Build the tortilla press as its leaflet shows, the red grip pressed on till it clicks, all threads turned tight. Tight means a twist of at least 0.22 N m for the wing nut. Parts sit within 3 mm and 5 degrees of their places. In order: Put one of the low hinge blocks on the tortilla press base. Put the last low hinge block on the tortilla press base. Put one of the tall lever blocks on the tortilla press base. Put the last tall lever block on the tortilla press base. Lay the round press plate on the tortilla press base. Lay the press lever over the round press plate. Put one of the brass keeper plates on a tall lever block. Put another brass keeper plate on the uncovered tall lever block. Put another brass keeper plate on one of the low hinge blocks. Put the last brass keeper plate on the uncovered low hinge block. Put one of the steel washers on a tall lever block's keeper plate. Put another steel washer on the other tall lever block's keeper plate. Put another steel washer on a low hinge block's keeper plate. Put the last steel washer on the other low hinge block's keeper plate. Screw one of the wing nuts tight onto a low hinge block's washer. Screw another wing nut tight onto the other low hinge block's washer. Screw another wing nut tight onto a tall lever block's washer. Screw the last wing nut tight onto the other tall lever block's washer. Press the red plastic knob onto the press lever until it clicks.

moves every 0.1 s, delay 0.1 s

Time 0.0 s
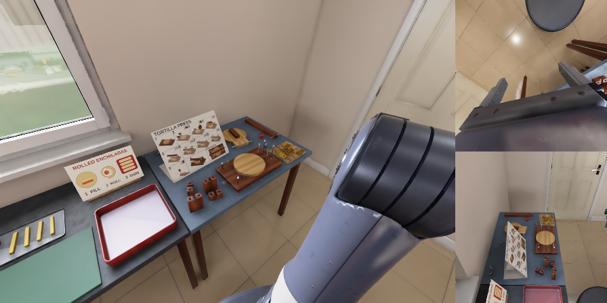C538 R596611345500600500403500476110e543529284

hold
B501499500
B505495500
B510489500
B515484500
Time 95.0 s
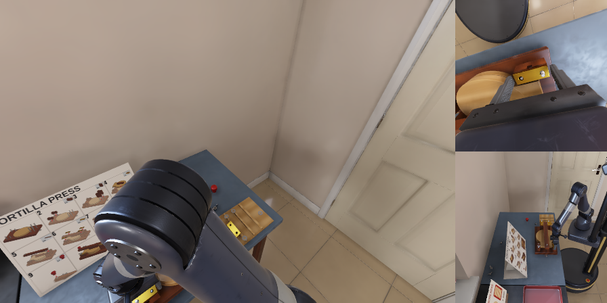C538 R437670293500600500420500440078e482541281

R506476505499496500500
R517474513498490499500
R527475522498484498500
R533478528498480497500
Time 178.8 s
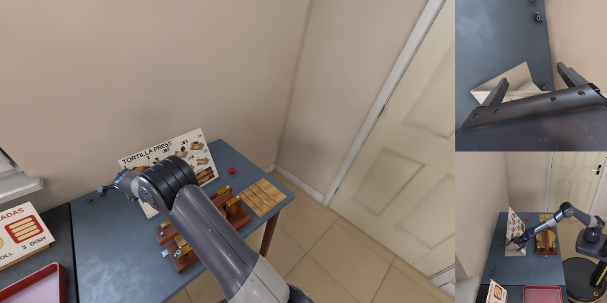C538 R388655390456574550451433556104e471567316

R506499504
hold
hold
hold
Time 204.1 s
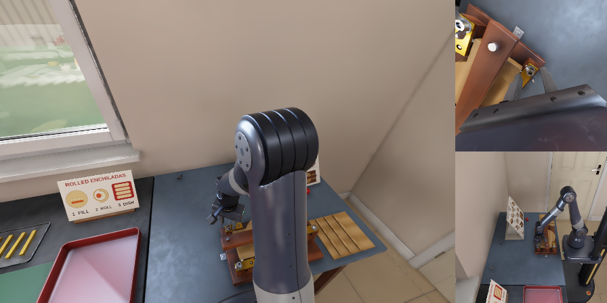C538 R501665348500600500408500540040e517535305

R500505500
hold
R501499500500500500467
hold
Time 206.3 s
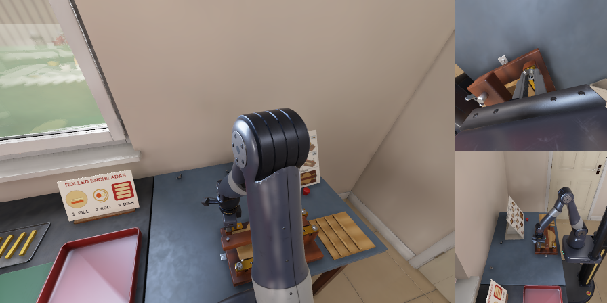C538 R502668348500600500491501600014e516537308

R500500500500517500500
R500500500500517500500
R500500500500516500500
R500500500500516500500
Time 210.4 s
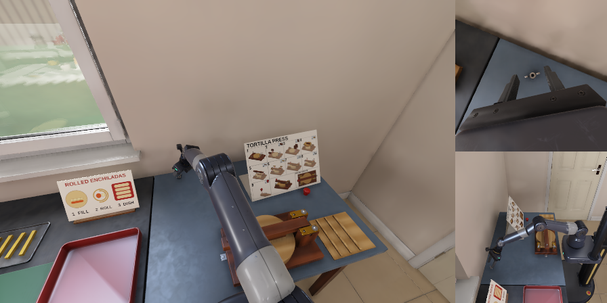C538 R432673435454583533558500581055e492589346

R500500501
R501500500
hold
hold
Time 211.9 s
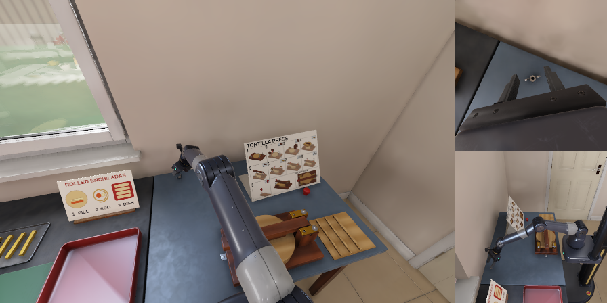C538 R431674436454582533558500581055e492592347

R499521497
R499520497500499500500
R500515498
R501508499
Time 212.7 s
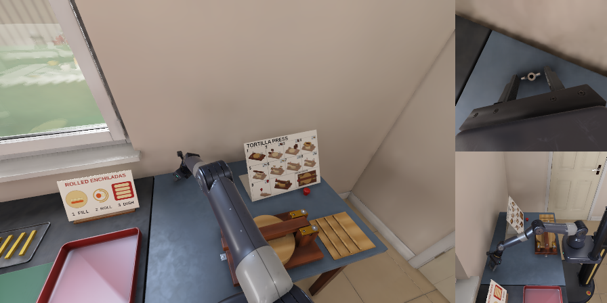C538 R431685435453582533557500582055e491598348

hold
hold
hold
hold
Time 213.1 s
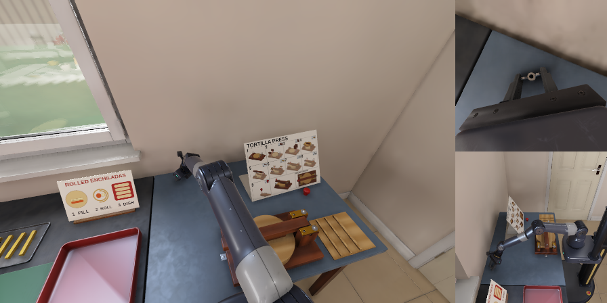C538 R431685435453582533557500582039e491598348

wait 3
R508493493500497501500
R517488486500494501500
R528483478500491500500
R536483471500487500500
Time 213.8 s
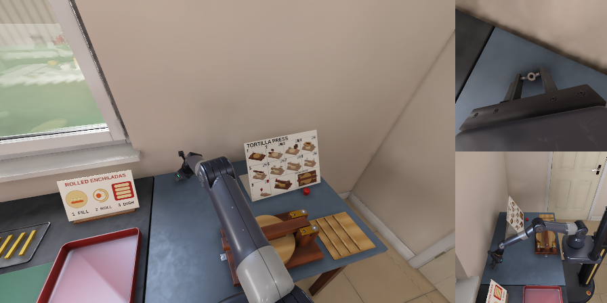C538 R434682432451582531554500584039e493592348

R540483468500485500500
R542484468499485500500
R542484468499485500500
R542485468499485500500
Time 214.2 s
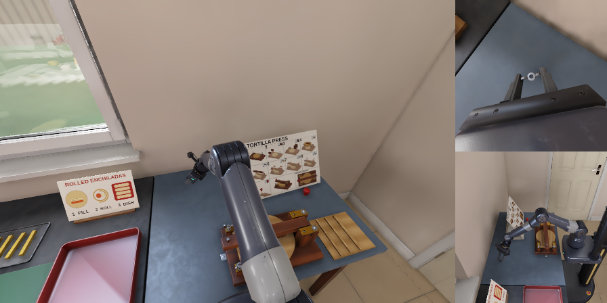C538 R448676421447582522538499593039e504575345

R544486469500485500500
R544486470500484500500
R544486470499484500500
R545486470499484499500
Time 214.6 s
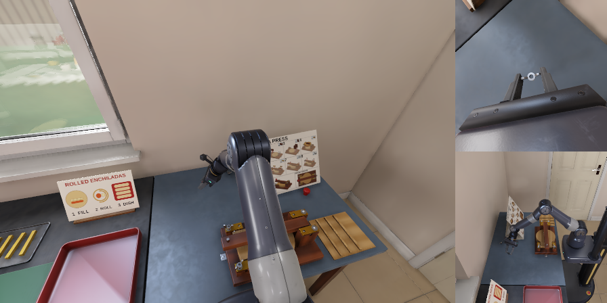C538 R467670408443581510517499599039e515564341

R546487471499485499500
R546487472499485500500
R546488473500484500500
R547488474500484500500
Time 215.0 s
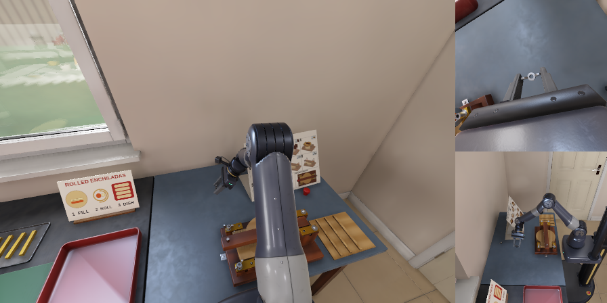C538 R488664394443582495491500600039e526557337

R548488475499484500500
R549488475499484500500
R549488476499484500500
R550489476500484499500
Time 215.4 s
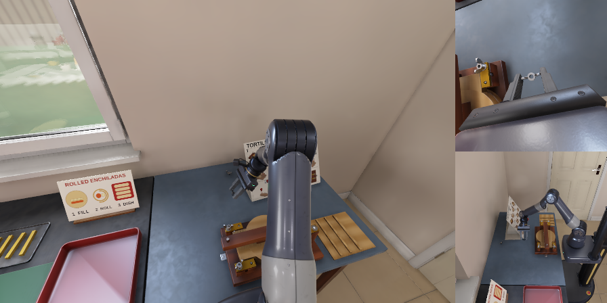C538 R506659384445582484471499596039e536553333

R550489477500485499500
R550489478499485500500
R552490479499484500500
R552491480500484499500
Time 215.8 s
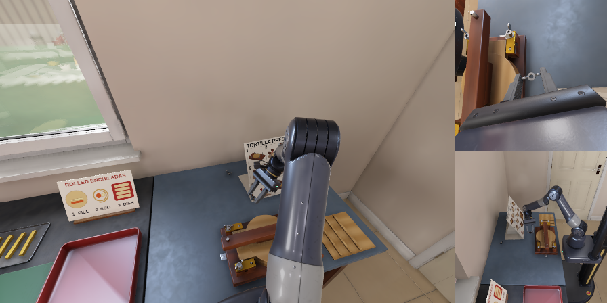C538 R530654373450582470448499585039e545551329

R552491481500484499500
R553492481499484499500
R554493482499484499500
R553494483500484500500
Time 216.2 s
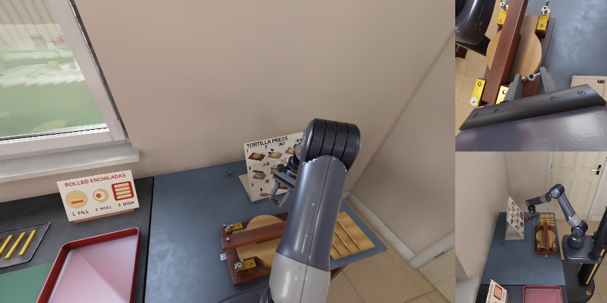C538 R553650364459582460429499571039e553551326

R548497486500486500500
R541500488500488499500
R528503492499492499500
R514505496499496499500
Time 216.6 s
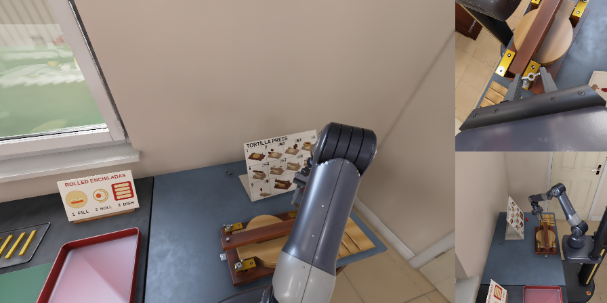C538 R573649358468582452416499555039e560553325

R505503498500498499500
hold
hold
R500500500
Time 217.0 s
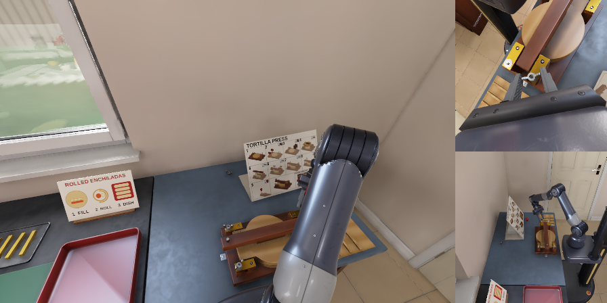C538 R577650357470582451414500551039e561554326

hold
hold
hold
R499500499
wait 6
R500500500
R501502500
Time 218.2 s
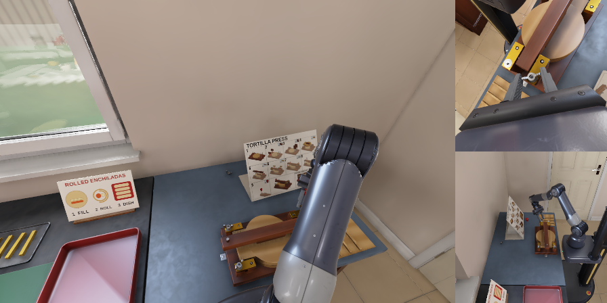C538 R577651357470582451414500551039e561554326

R501503499
R500503499
R499503499
R499503499500503499500
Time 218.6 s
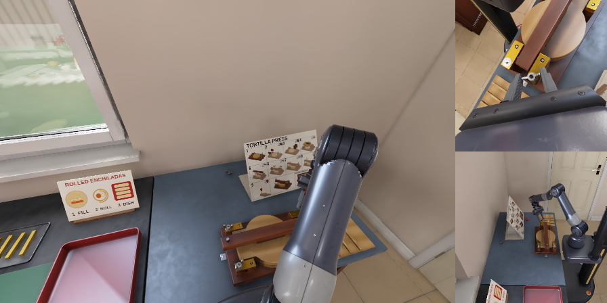C538 R577652357470582451414500551039e562555326

R499502500500516500500
R499502500500530500500
R499502501500536499500
R499502501500538499500
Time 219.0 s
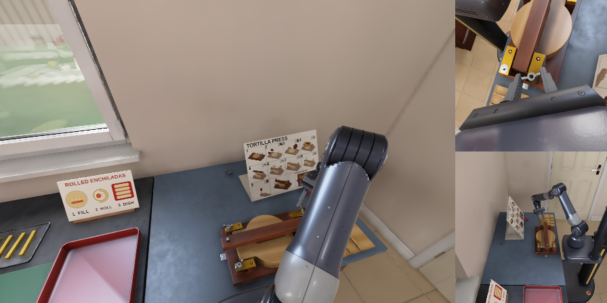C538 R577652357457582462433500574039e564554324

R499502501500538500500
R499502501500538500500
R500502501499537499500
R500502501499538499500
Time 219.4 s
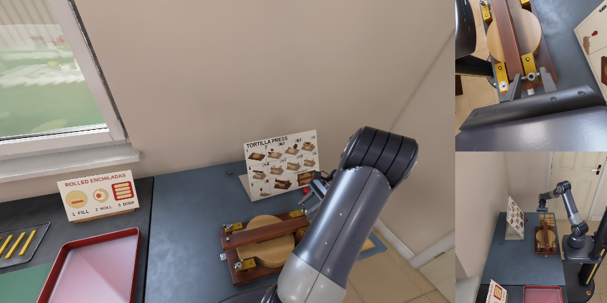C538 R576652358443582491484499599039e569550316

R500502501499538499500
R500502501499538499500
R501502501499537500500
R501502501499537500500
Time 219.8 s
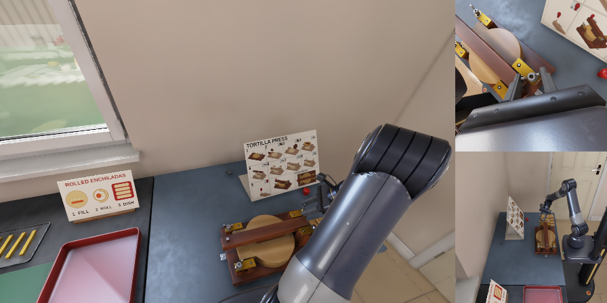C538 R576652359447582523540499592039e567543307

R501502501499538499500
R502502500498538500500
R502502500498537500500
R502502499498535500500
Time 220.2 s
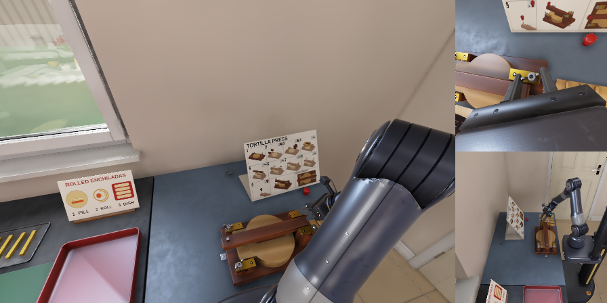C538 R577652360467581548582499557039e561537299

R502502499499522500500
R501502498499508500500
hold
hold
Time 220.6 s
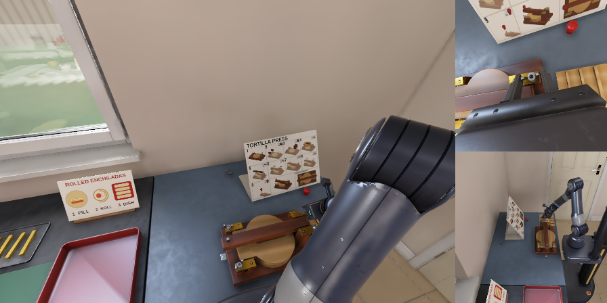C538 R577652360481581555595500532039e556534295

R500500500500500500500
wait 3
R500500499500500500513
hold
hold
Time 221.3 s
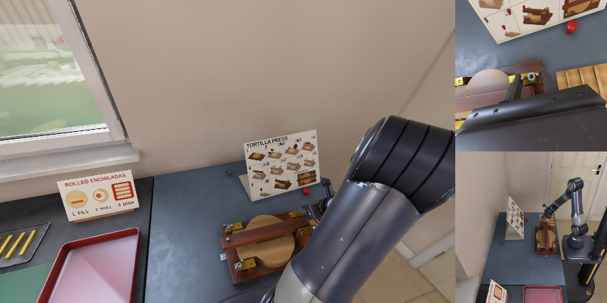C538 R577652360481581555595500532044e556534295

hold
R500499500
R501493500499500500500
R501485499
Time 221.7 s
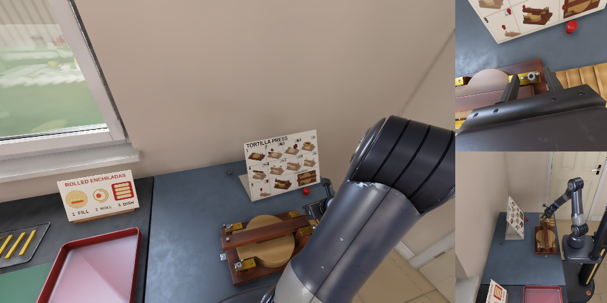C538 R577652359481581555595500532052e556534295

R500486499498496500500
R499491499496490499500
R497496500494480496500
R496499499491471494497
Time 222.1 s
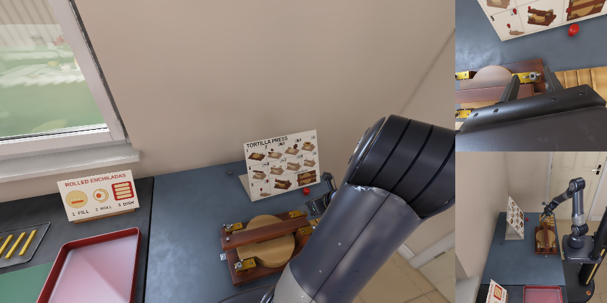C538 R577647359477584549590500543052e553532292

R497501498489466492500
R499501497490464491500
R499501498492464489500
R500501498493463488497
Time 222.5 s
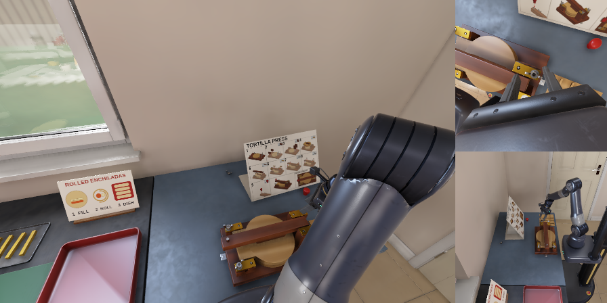C538 R576647358470592525563499578049e554535298

R501501498494463487500
R502500499496464486500
R502499500499465486500
R502499502501465487500
